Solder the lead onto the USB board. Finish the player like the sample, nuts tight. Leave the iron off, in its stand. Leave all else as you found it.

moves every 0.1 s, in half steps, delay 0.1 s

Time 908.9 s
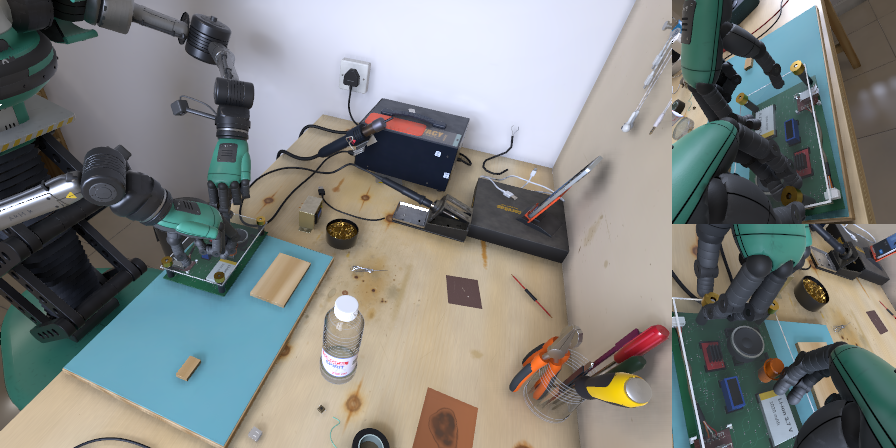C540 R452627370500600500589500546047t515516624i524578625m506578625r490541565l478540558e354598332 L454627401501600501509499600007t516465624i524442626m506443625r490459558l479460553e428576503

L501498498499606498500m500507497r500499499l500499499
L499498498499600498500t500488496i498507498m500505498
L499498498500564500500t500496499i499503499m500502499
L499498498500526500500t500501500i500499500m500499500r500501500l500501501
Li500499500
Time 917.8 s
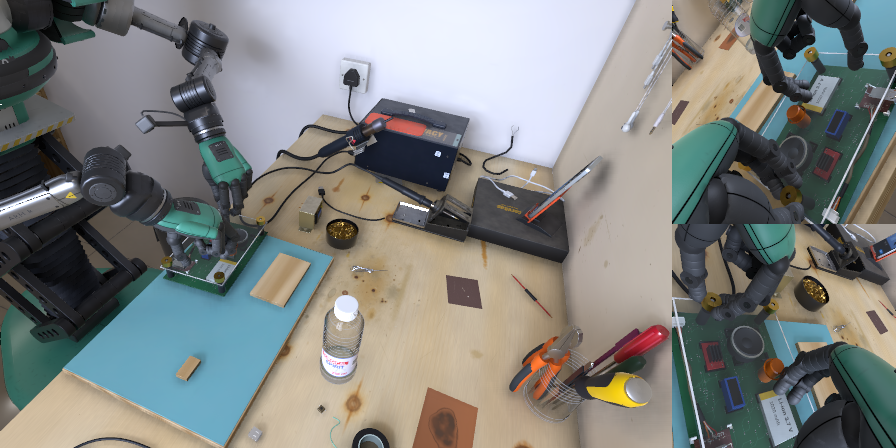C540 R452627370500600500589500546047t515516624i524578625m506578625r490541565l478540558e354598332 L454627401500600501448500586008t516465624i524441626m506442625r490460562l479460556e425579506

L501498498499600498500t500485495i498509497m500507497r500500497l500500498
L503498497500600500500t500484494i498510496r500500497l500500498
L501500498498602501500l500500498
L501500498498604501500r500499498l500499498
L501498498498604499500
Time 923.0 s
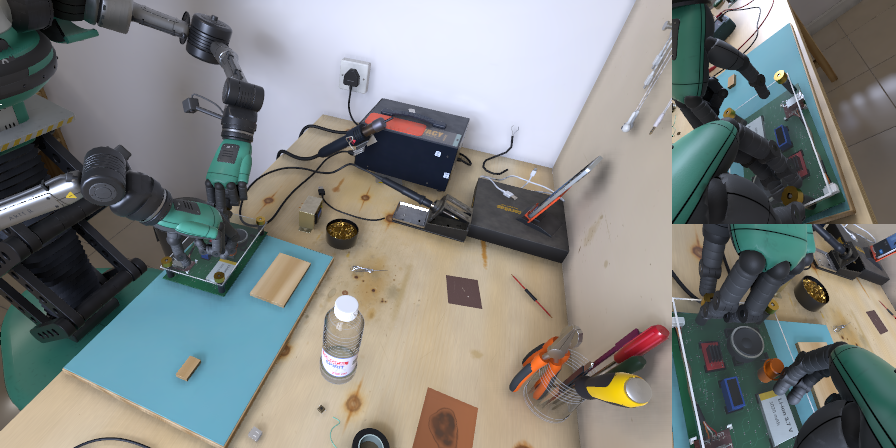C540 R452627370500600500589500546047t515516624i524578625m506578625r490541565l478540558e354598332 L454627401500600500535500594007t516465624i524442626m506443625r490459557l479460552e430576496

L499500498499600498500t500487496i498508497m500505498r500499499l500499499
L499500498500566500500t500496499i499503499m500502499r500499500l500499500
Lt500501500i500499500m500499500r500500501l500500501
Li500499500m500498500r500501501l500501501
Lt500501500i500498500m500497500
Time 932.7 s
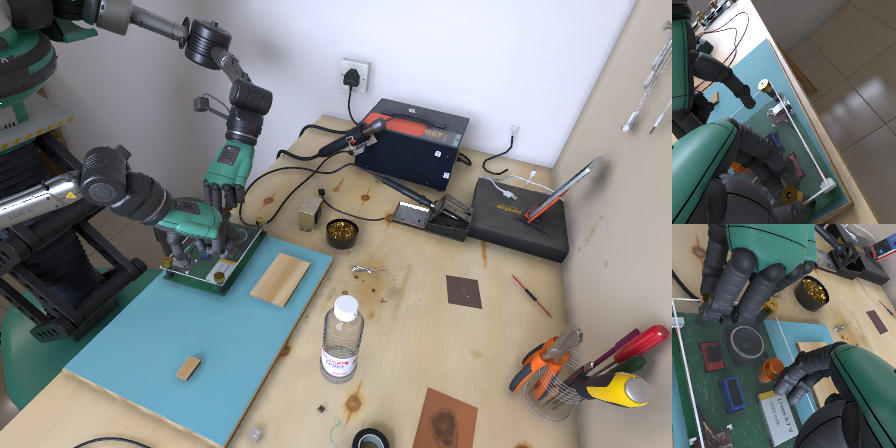C540 R452627370500600500589500546047t515516624i524578625m506578625r490541565l478540558e354597332 L454627401501600500550500587008t517465624i523440625m506444625r490459557l478459552e430578494

L499498498499586498500
L499498498500548500500
L500500500500516500500t498483494i499510497m500507497r500498499
R498514499 Lt498485494i499509497m500506497l500500499
Lt497487495i499508497m500505497
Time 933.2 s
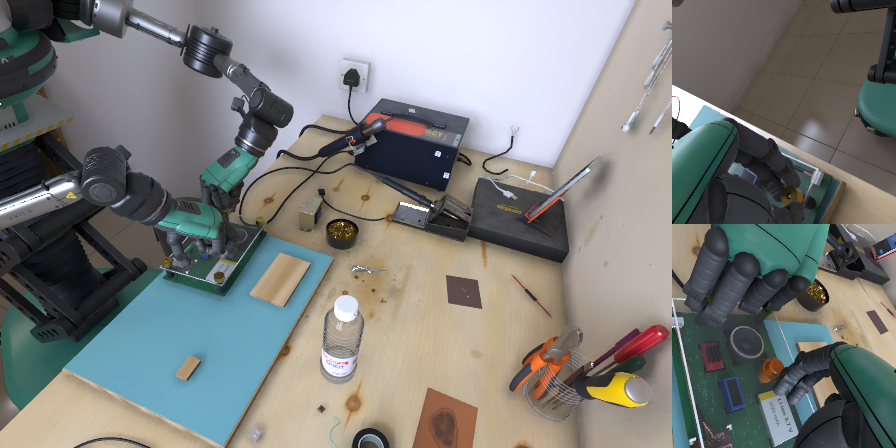C540 R452627370500600500589500546047t515516624i524578625m506578625r490541565l478540558e354597332 L454627401501600499580500560008t516465624i523441625m506444625r490457556l478458551e432577484

R498516499 Lt499493498i499504499m500503499r500501500
Lt501499500i499500500m500501500l500500501
Lt501500500i500499500m500499500
Lt501501500i500498500
Lt500501500i500498500m500498500
Lt500502500i500497500m500498500
Lm500497500
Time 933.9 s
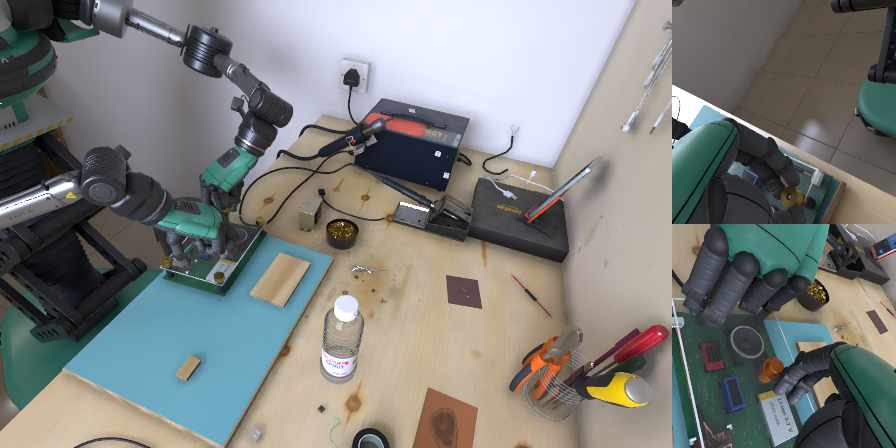C540 R452627370500600500589500546047t515516624i524578625m506578625r490541565l478540558e354597332 L454627401501600499580500560015t516469624i523437625m506440625r490458556l478458552e432577484

Li500500499
Li500501500m500497500r500501502l501500501
Lt500501500i500500501m500497500r500501504l501502505
L502500499501482502500i500499501l501501503
L502500499501444502500i500499500r500501506l501503504e492502554
L502500499501410502500l501501504
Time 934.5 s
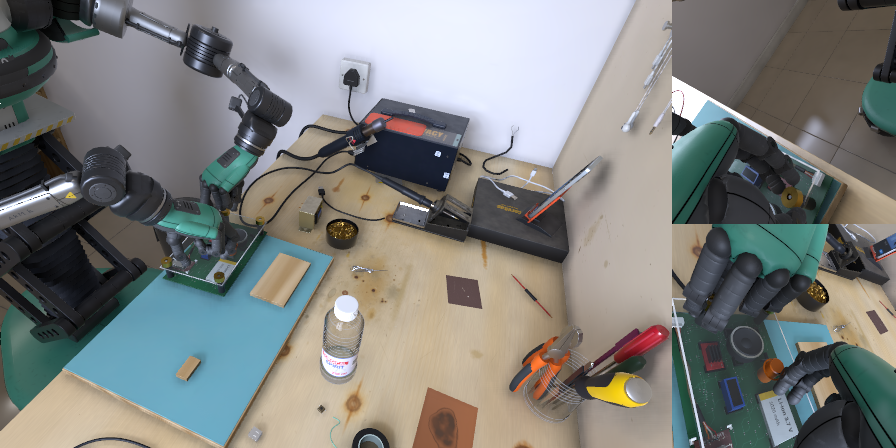C540 R452627370500600500589500546047t515516624i524578625m506578625r490541565l478540558e354598332 L454627401501600500569500572019t515470624i523436626m506436625r490459561l478460555e431578488

L501500502500398500500r500500504
L500500500498396501500r500500502l500500502
L499500498498398501500r500500502l500500501
L499500498499400502500
L499502498499400502500
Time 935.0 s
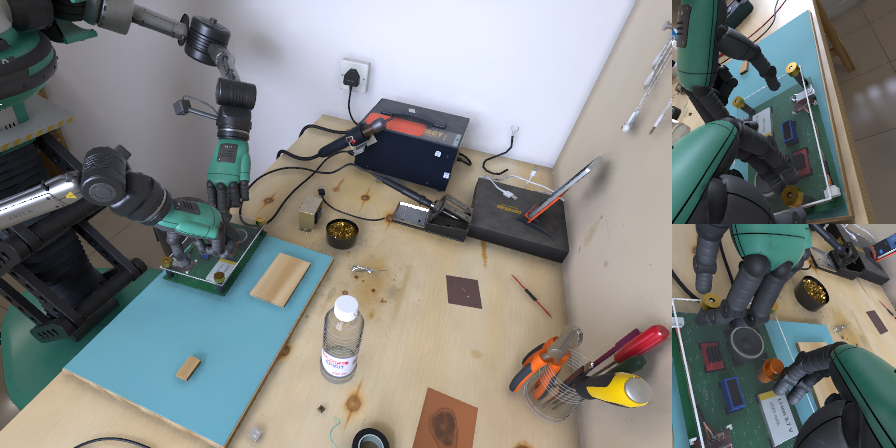C540 R452627370500600500589500546047t514516624i524578625m506578625r490541565l478540558e354598332 L454627401501600500487500599019t515470624i523436625m506436625r490460566l479461559e426577505

L500502500501400502500
L499502498501398502500
L503500497500408500500
L503500497500442500500
hold
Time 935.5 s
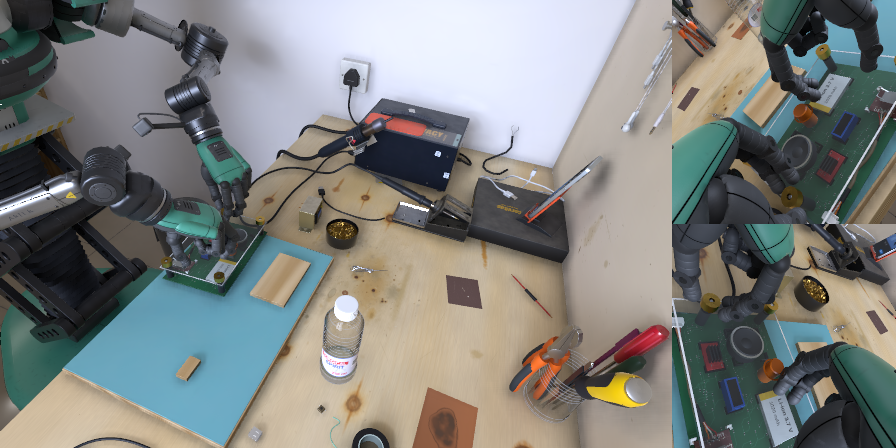C540 R452627370500600500589500546047t514516624i524578625m506578625r490541565l478540558e354598332 L454627401500600499422501563019t515470624i523436625m506436625r490460566l479461559e424583502

hold
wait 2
L500502500500500500500i500501500m500501500
Lt500496500i500505500m500505500
hold
Li500505500m500505500
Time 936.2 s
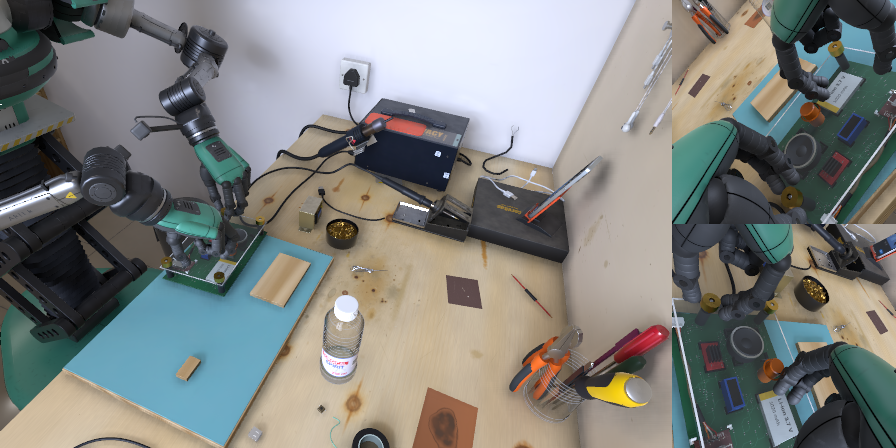C540 R452627370500600500589500546047t514516624i524578625m506578625r490541565l478540558e354598332 L453627401500600499421500562015t515469624i524439625m506439625r490460566l479461559e424583502

Lt500501500i500501500m500505500
Lt500499500i500501500m500501500
Lt500491497i499505498m500503498r500500499l500500499
Lt501484495i499508497m500505496r500500497l500500497
Lm500506497l501500497
L502500499500528500500r500500497
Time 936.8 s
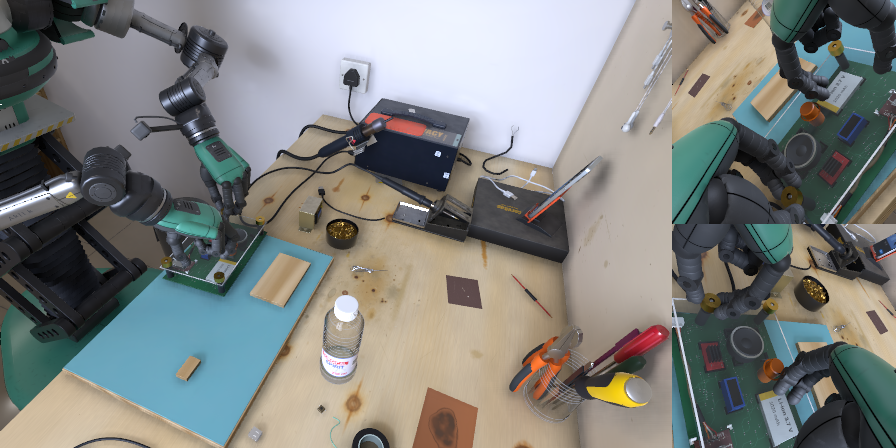C540 R452627370500600500589500546047t514516624i524578625m506578625r490541565l478540558e354598332 L454627401500600500421500562010t515466624i524441625m506442625r490460563l479461557e424583502

L502500499500568500500t502487496r500500497l501499498e506468528
L502500499500594500500t502487496l500500498
L502500499499602498500t501485495i498509497m500506497r500500497l500500498
L501500498499602498500t500483494i498510496m500507497l500500498
L501498498498600501500t500483494i498511496r500499497l500499498
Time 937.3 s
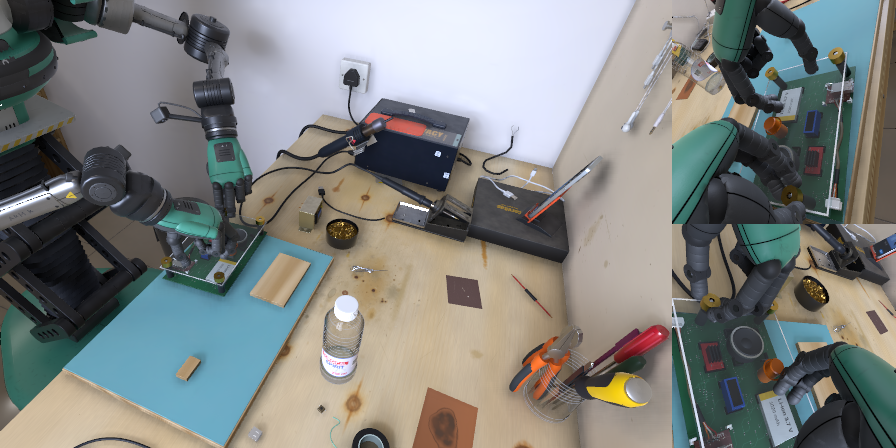C540 R452627370500600500589500546047t514516624i524578625m506578625r490541565l478540558e354598332 L454627401501600501483499599008t517465624i524441625m506443624r490460559l479460554e426576505

L501498498498600501500m499507497l500499498
L501498498500602500500r500499498l500499498
L501498498499606498500t499483494
L501500498500606500500
L499498498498584501500r499499499l500499499
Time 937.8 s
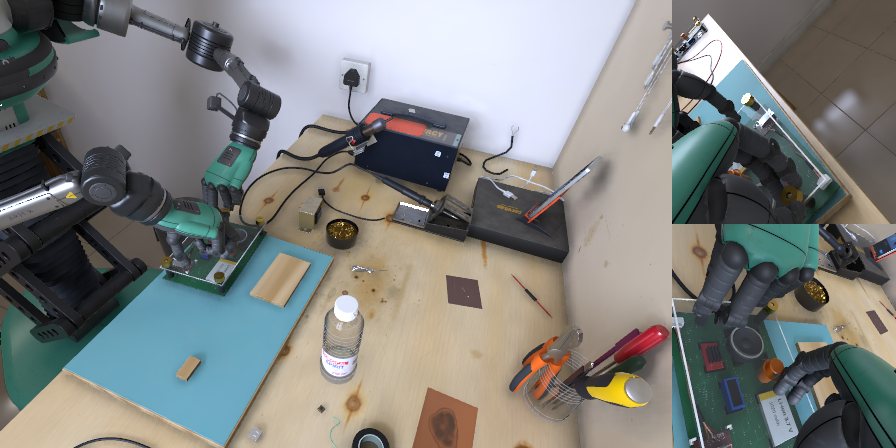C540 R452627370500600500589500546047t514516624i524578625m506578625r490541565l478540558e354598332 L454627401500600500566500575007t517465624i525442625m505443625r490459557l478459551e431577489

L499498498500544500500
hold
hold
L500498500500500500500t499487496i498507498m500505498r500499500
Lt500496499i499502499m500502499
Lt500501500i500499500m500499500r500501500
